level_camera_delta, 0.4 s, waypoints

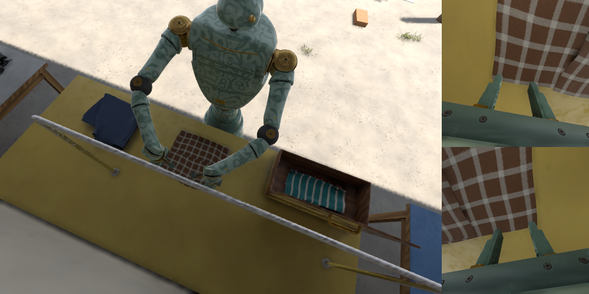R -237 1018 338, 2 100 3, -36 4 -93, 46. L 21 1023 237, 2 100 3, 36 -4 93, 46. Base. Camera 1073, 6 92 40, 100 -6 0

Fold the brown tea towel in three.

R500501500500500500500 L499500500500500500500 B529500500
